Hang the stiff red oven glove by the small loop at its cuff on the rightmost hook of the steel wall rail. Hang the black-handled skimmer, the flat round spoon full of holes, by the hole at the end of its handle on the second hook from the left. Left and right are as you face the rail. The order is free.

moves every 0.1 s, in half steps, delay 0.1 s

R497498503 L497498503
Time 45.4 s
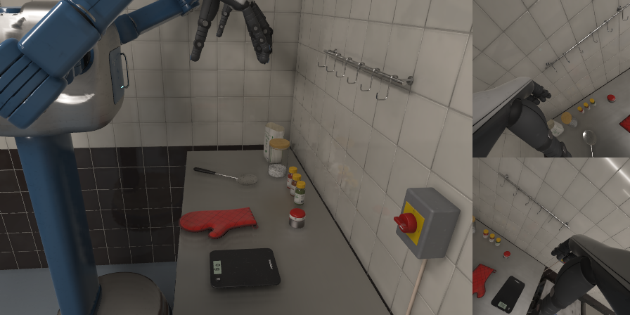C525 R496529467500600500599500511136t521485675i530648677m506649678r482650673l460647646e409533389 L503529610499600501401499490136t521516675i530352677m506351678r482350673l460353646e434501708

Li499500500m500502500
Li497500500m500528498r500515502l500503502
Li495500500m500563479r500559491l502532509
Li494500499m502575446r502583458l508576494
R494496502 L494498502i495500500m503552440r504568425l510584454
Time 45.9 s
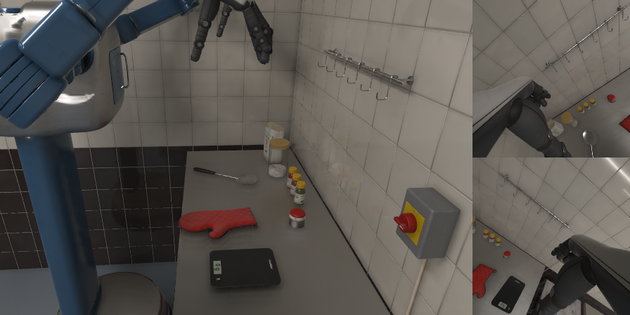C525 R496529467500600500599500511136t521485675i530648677m506649678r482650673l460647646e409533390 L503529610499600501401499490116t521516675i526352677m505403664r482395669l462377654e434501708

Lm502520459r503530441l506549435
hold
Lm501501491l500499480
Lr500499493l501500493
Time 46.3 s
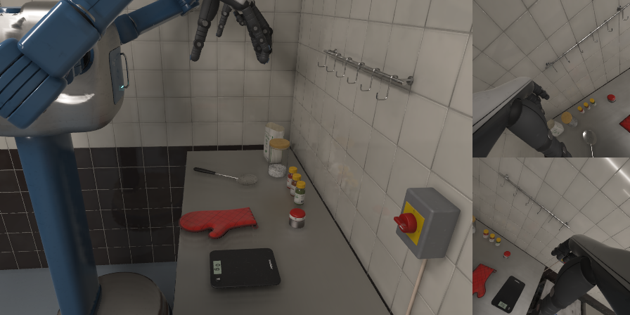C525 R496529466500600500599500511136t521485675i530648677m506649678r482650673l460647646e409533389 L503528610499600501401499490099t521516675i522352676m508438611r486444600l469444590e434501708

L497500503t500498501i500509502l501500496
L497508503500498500500t500495501i500512502m500500499r500499496
L495522504500496500500t500492501i500513501
L493542503500494500500t500490501i500511500
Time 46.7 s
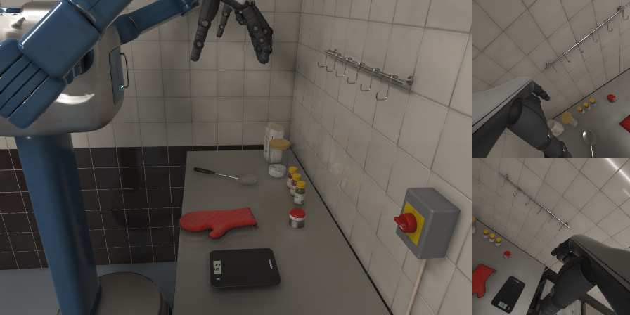C525 R496529466500600500599500511136t521485675i530648677m506649678r482650673l460647646e409533389 L503530610499600501401499489091t522513676i522363678m509438606r486443594l470445585e435502708

L493560503500492500500t500489501i500510500
L493578505499488498500i500510500
L491594506500484500500i499510500e509536507
L490604506498484501500t499498498i499510500e512540502
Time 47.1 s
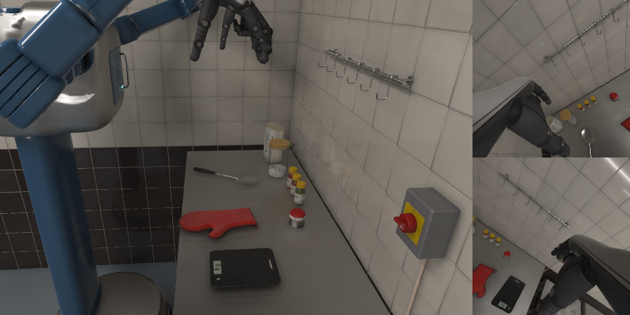C525 R496529466500600500599500511136t521485675i530648677m506649678r482650673l460647646e409533389 L502545611500600501402500481071t522500678i522376678m509438606r486443594l470445585e436508710

L490604506500484500500t500494499i500510497e513540501
L491606506500484500500t500491500i500511491
L491606504500484500500t500490500i501510485
L491606504500484500500t500490500i502509483
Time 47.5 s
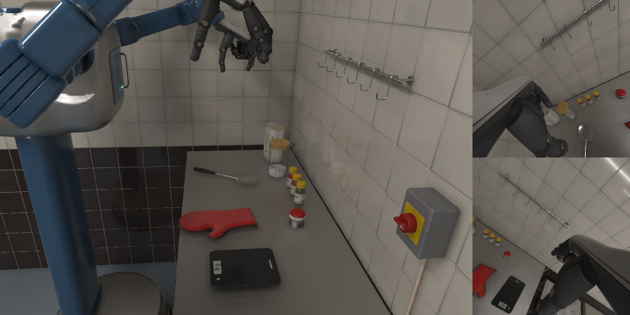C525 R496529467500600500599500511136t521485675i530648677m506649678r482650673l460647646e409533389 L501571611499600500405499468053t521491677i522394668m509438606r486443594l470445585e439518710

L491606504500482500500t500489500i502508489e520550492
L489606505500482500500t500490497i501509495e521548487
L490604506500484500500t500490490i501509499e519550484
L490604506500484500500t501489481e518556486
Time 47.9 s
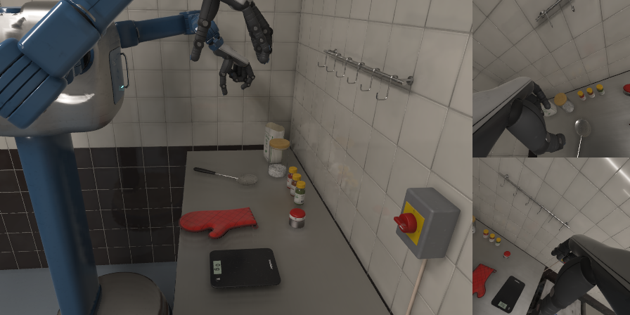C525 R496529466500600500599500511136t521485675i530648677m506649678r482650673l460647646e409533390 L500595612499600500410499456033t522477673i524405657m509438606r486443594l470445585e443529708

L489604511500482500500t501490482e516560487
L487602516499478498500t501491489e513556488
L482604520501476497500t501491496e510558492
L480600525502476499500t501492499e506558493
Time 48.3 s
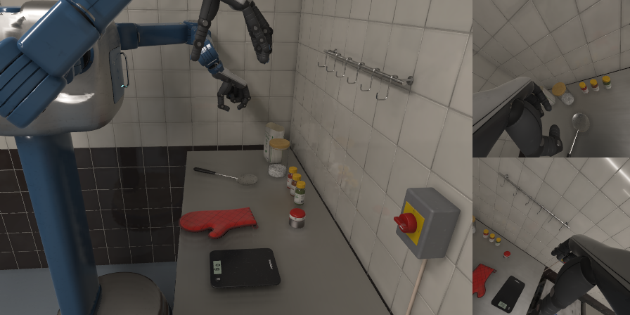C525 R496530467500600500599500511136t521485675i530648677m506649678r482650673l460647646e410533390 L498615614499600500417499444020t523465655i524408657m509438606r486443594l470445585e445542706

L480596530500474500500t499503502i500503499m500500499r500500499l500500499e500556496
L477598533500474500500t501496497i502510496m500500496r500500496l500500497
L478596535500474500500t501498499i500500499m499500500r500500499l501500500
L479596534502472499500t501495498i500501500m500500501l500500501e495560493
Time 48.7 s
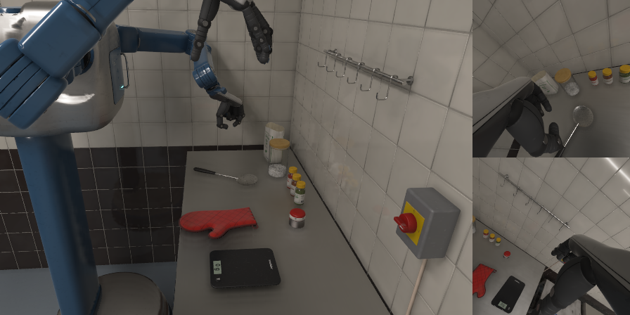C525 R496529467500600500599500511136t521485675i530648677m506649678r482650673l460647646e409533389 L494637620499600499429499429012t524460654i526414654m509438603r486443592l470444583e443555706

L481596532502474499500t501499501i499495502m500500503r500500502l500500502e496556491
L481594527499476498500m500500501e494554490
L483592526499478498500t500500501e492554490
L486590523500482500500e493552488
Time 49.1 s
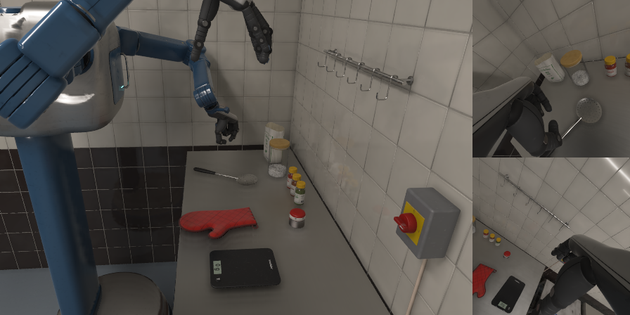C525 R496529466500600500599500511136t521485675i530648677m506649678r482650673l460647646e409532389 L490660627500600499446499416013t525458655i525409656m509439606r486443594l470444585e442566704

L488590522502484499500e494552485
L489586520502484499500e495548483
L489580515499486498500e495544483
L490566513499488498500e496538484
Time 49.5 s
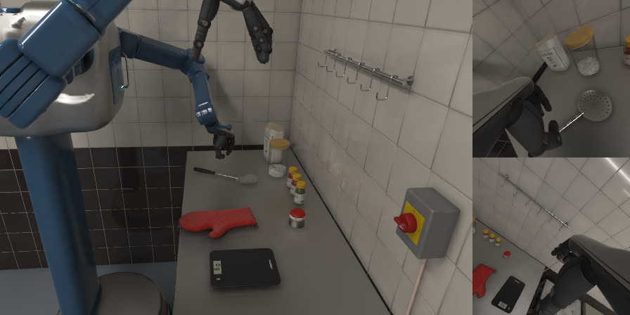C525 R496529467500600500599500511136t521485675i530648677m506649678r482650673l460647646e409532389 L488678631499600500455500411013t524458655i525409656m509439606r486443594l470444585e440577701

L492552512499490498500e497528488
L495534509499494498500e498520490
L496520506500496500500
hold
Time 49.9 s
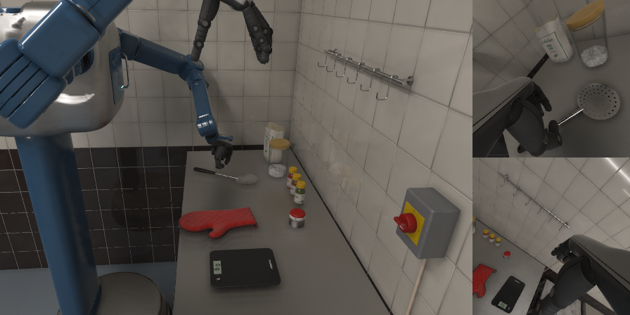C525 R496529467500600500599500511136t521485675i530648677m506649678r482650673l460647646e409532389 L487688632500600500461500408013t524458655i525409656m509439606r486443594l470444585e439582700

hold
hold
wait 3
L497498503
L495498504
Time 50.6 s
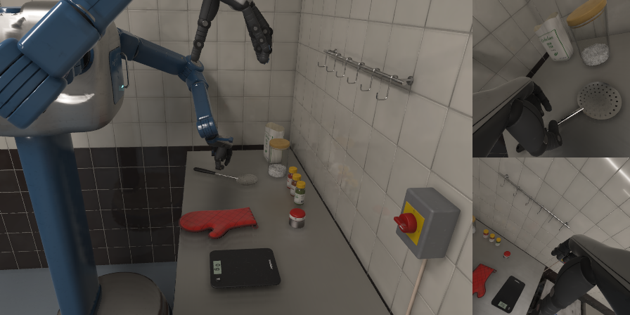C525 R496529466500600500599500511136t521485675i530648677m506649678r482650673l460647646e409532389 L487689633500600500462500408013t524458655i525409656m509439606r486443594l470444585e439582700

hold
hold
hold
L498504501
L496510500
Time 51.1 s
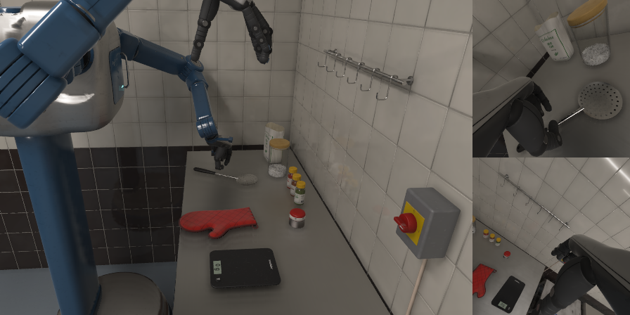C525 R496529467500600500599500511136t521485675i530648677m506649678r482650673l460647646e409532389 L486689633500600500462500408013t524458655i525409656m509439606r486443594l469444585e439582700

L493520499
L492526497501500497500
L495530498
L496530500
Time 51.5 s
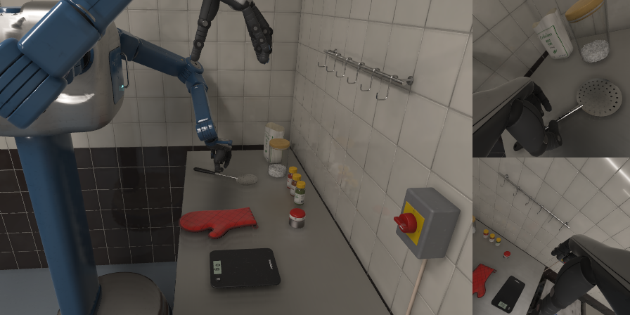C525 R496529467500600500599500511136t521485675i530648677m506649678r482650673l460647646e409532389 L485694632500600500462500408013t524458655i525409656m509439606r486443594l469444585e438586698

L496526502e504510490
L497522503e504508490
L499516503e503506492
L498514501
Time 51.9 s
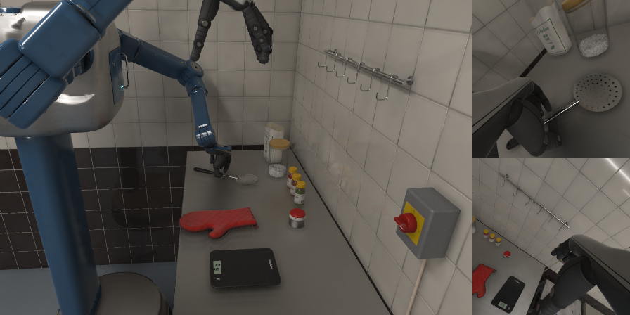C525 R496529466500600500599500511136t521485675i530648677m506649678r482650673l460647646e409533390 L485700632501600501462501408013t524458655i525409656m509439606r486443594l469444585e439588696

L498510501
hold
L496500502
hold
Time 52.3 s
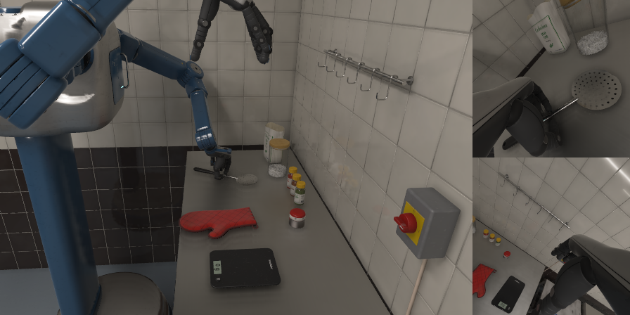C525 R496529466500600500599500511136t521485675i530648677m506649678r482650673l460647646e409533390 L485702632501600500462501408013t524458655i525409656m509439606r486443594l469444585e439588696

hold
hold
L499502503t500496499i500503500
L499504503t500494499i500505500
Lt500495500
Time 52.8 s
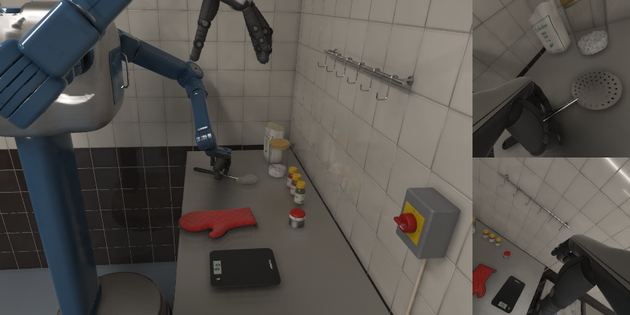C525 R496529467500600500599500511136t521485675i530648677m506649678r482650673l460647646e409533390 L486702632501600501462501408006t524453654i525412656m509439605r486443594l469444585e439589696

Li500504501
Lt500499500i500504501
Lt500498500
Lt500497500i501504501
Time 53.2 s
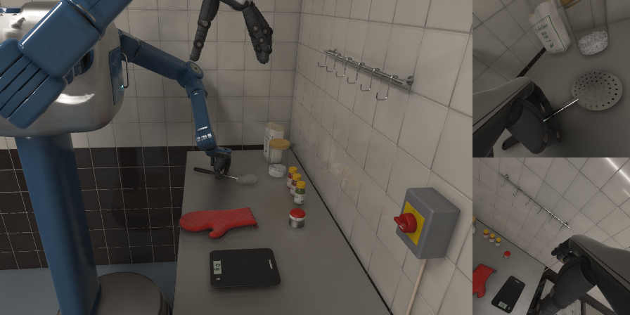C525 R496529467500600500599500511136t521485675i530648677m506649678r482650673l460647646e409533390 L486702632501600501462501408003t525451654i525416656m509439605r486443594l469444585e439589696

Lt500497500i501504501
Lt500496500i500504501
Li499500501
Lt500496500
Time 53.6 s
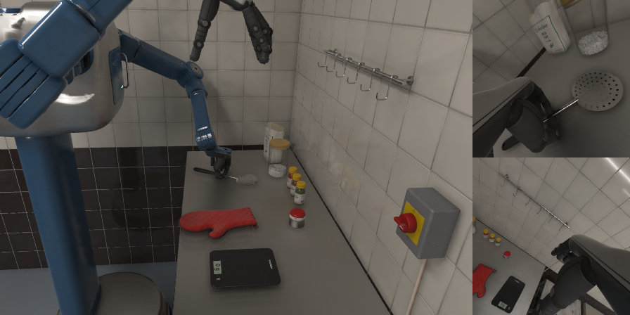C525 R496529467500600500599500511136t521485675i530648677m506649678r482650673l460647646e409533390 L486702632501600500462501408000t525448655i526419656m509439605r486443594l470444585e439589696

Lt500500499i500501500
L496504502t501497498i501506498m500500497r500499497l501500497
Lt501493496i502509496m500501495r500500496l501499496
Lt501492496i502509496r500500496
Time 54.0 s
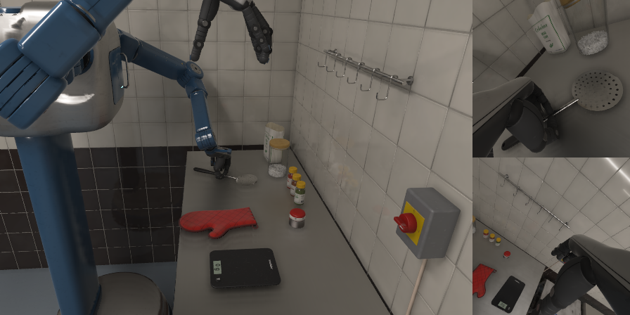C525 R496529467500600500599500511136t521485675i530648677m506649678r482650673l460647646e409533390 L486702632501600500462501408000t525446654i526421655m509439602r486443591l470444582e439589696

L496498502t501491496m500500495r500500496l501499496
L496496502i501508497m500500495r500500496
L498490501m500500496r500499496l501499497
L498482501i501509496m500500496r500499496l500499497
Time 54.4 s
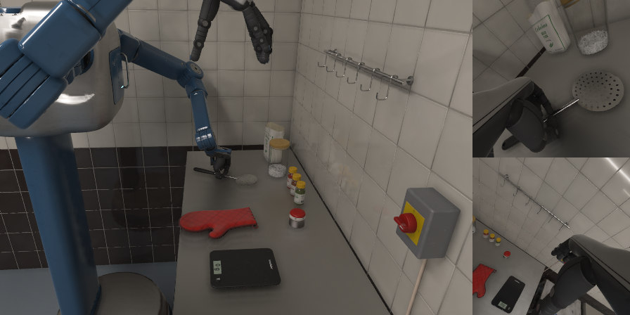C525 R496529467500600500599500511136t521485675i530648677m506649678r482650673l460647646e409533390 L485701632501600500462501408000t525445653i527422656m509439596r486443586l470443578e438589696

L498470501500502500500t501491497m500500496r500499496l500499497
L496462502500504500500t501494498i501505498m500499496r499499496l500499497
L498448501500506500500t500498499i500503499m500498498r499498498e505470513
L498438501500508500500t500499499i500502499m500498502r499499501l500501501e509460516
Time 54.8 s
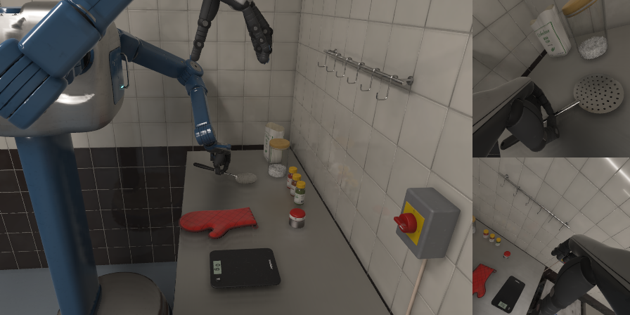C525 R496529467500600500599500511136t521485675i530648677m506649678r482650673l460647646e409533389 L485694632501600500459501409000t525445654i527423656m509438592r486441582l470441574e438585699

L501430497501510502500t500498499m500500504r500500503l500501503
L503430492499514503500
L510434481499520503500t501495498i501504498
L514442471501524502500i501505498l501500500e522462495
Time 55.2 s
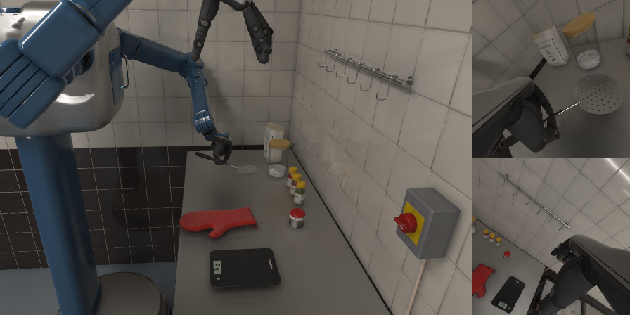C525 R496529467500600500599500511136t521485675i530648677m506649678r482650673l460647646e409533389 L487679630500600500450500414000t525445654i526422656m509438595r486441585l469442577e439576702

L519452458501526502500t501494497i501506497m500499499r500499499
L524460447501530502500l501500499
L527468439501534502500t501493497i501507497m500499498r500499498
L530472436500534500500t501492496l500499498e535478464
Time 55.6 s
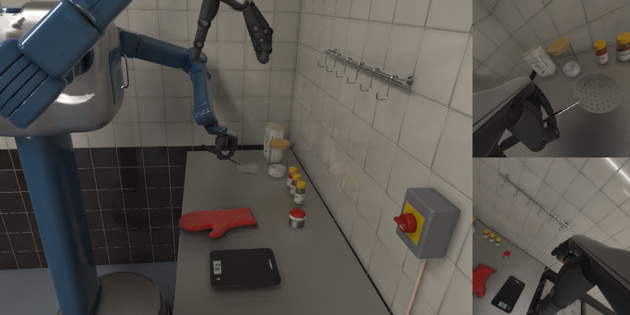C525 R496529466500600500599500511136t521485675i530648677m506649678r482650673l460647646e409533390 L492670618498600501431500427000t525445654i526423656m509437594r486441584l470442576e446571698

L529474434500534500500i502508496m500500498r500499498e537474463
L529476434500536500500e533476465
L529476434500536500500t501490495i502509495m500499498r499499498l500500498e530478466
L532474435500534500500e528478467
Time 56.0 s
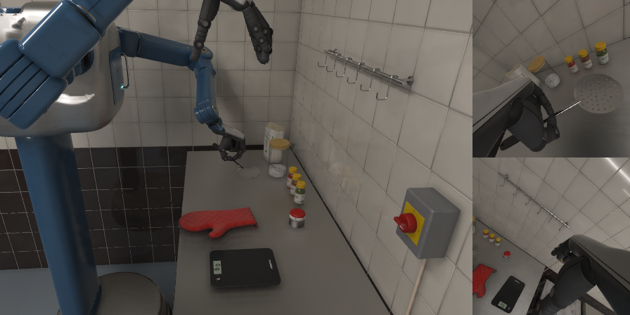C525 R496529466500600500599500511136t521485675i530648677m506649678r482650673l460647646e409532390 L500666604498600503415500448000t525445655i527423656m509437592r486440582l469441574e453565690

L529474434498534501500e527478465
L529472434498534501500m500500498r500499498l501499499e525476471
L530468440498534501500e522472474
L528462447498534501500
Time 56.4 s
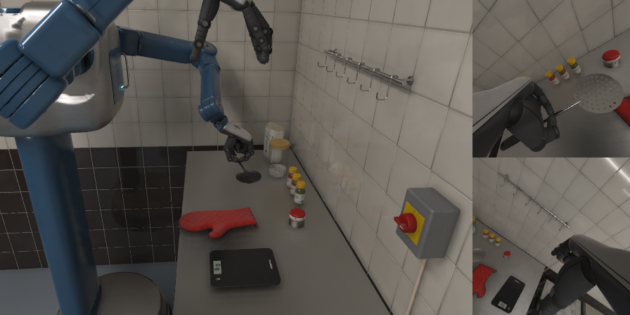C525 R496529466500600500599500511136t521485675i530648677m506649678r482650673l460647646e409533390 L507660589497600505404498472000t525445655i527423656m509436589r486439580l469441572e459559683

L526456457499536498500
L525448466499536498500
L523440478498534501500e503452507
L523432486498534501500e499446513
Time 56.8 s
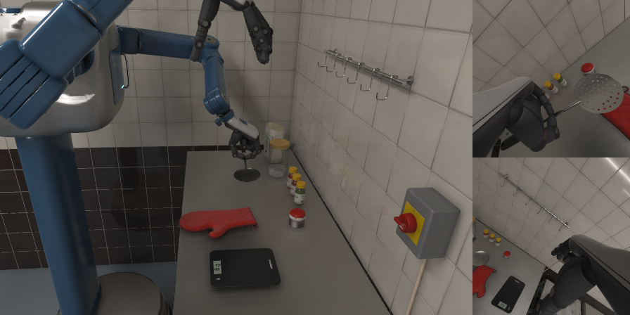C525 R496529466500600500599500511136t521485675i530648677m506649678r482650673l460647646e409532390 L513650581497600507400497498000t525445655i527423656m509436589r486439580l469440572e461551682

L521428494499534498500e495444519
L519426494499536498500e492448518
Re505500502 L519424494500536500500e493446520
Re505502502 L520424496500534500500e492446516
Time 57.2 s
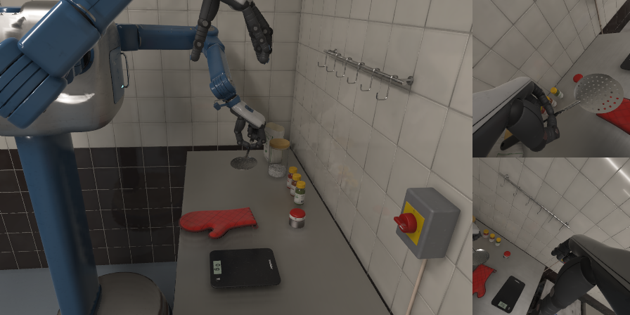C525 R496529467500600500599500511136t521485675i530648677m506649678r482650673l460647646e409532389 L518635579500600509403498525000t525445655i527423656m509436589r486439580l469440572e460538686

L520428496498534501500e491450510
L522424495498534501500
L522424495500534500500
L520424496500534500500
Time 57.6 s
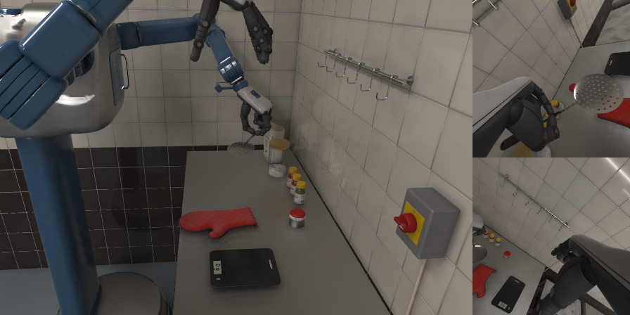C525 R496529466500600500599500511136t521485675i530648677m506649678r482650673l460647646e410533390 L523620577502600510413497549000t525445655i527423656m509436589r486439580l469440572e458527688

L519424494500534500500
L517426495500534500500e497462497
L516428498500534500500e497466497
L513428499500534500500e497474497
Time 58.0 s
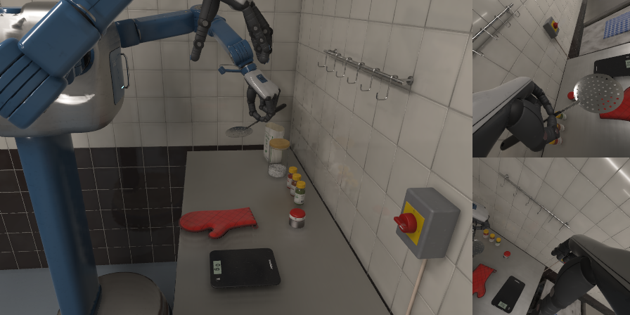C525 R496529467500600500599500511136t521485675i530648677m506649678r482650673l460647646e409532389 L527604576504599510429496570000t525445655i527423656m509436589r486439580l469440572e456517689

L508432499500534500500e497486499
R497496503 L504432500500534500500e499492498
L501436502500534500500e500498500
L497436503500534500500e503504497
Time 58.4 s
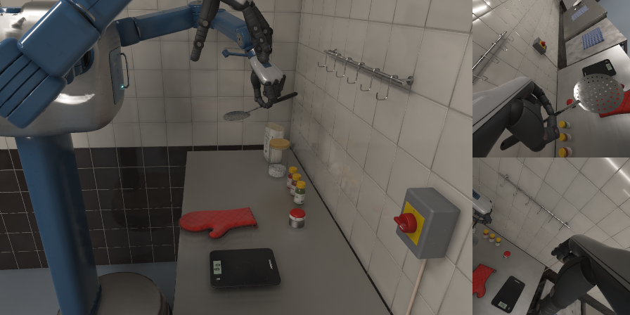C525 R496529467500600500599500511136t521485675i530648677m506649678r482650673l460647646e409532389 L529590575507599510450495587000t525445655i527423656m509436589r486439580l469440572e455514690

L498438505500534500500e503504497
L497438503500534500500e506508493
L497438503502532499500e510508487
L495438504503534501500e512504482
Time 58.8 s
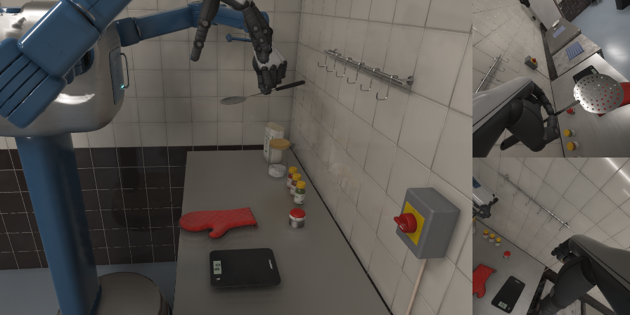C525 R496529467500600500599500511136t521485675i530648677m506649678r482650673l460647646e409532389 L529577575511599508474495597000t525445655i527423656m509436589r486439580l469440572e455514689

L495438504503534501500
L498440505503532501500
L500444504503530501500
L504450505503528501500
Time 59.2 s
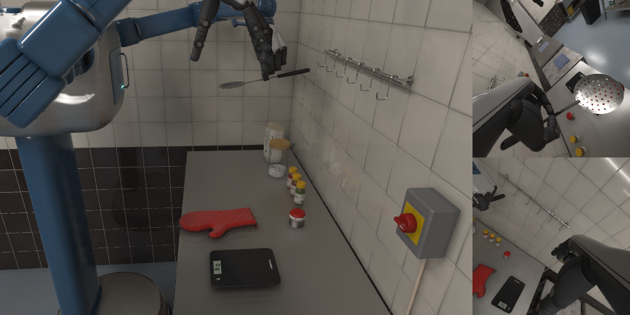C525 R496529467500600500599500511136t521485675i530648677m506649678r482650673l460647646e409532389 L529565575514599506500494600000t525445655i527423656m509436589r486439580l469440572e457514686

L511460506503522501500
L517468506501518502500e518496465
L524480505501512502500
L526486505
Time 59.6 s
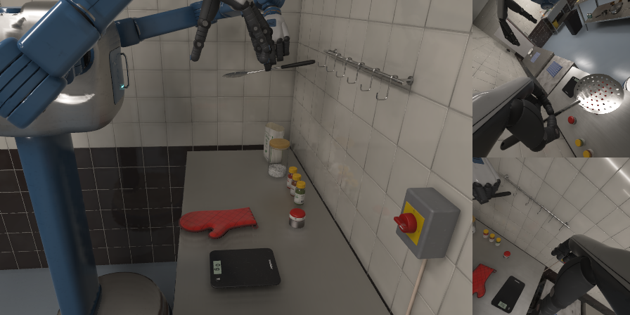C525 R496529467500600500599500511136t521485675i530648677m506649678r482650673l460647646e409532389 L534558575514599505515493599000t525445655i527423656m509436589r486439580l469440572e460513681

L524494505502502499500
L519496505
L510498504
L504496505
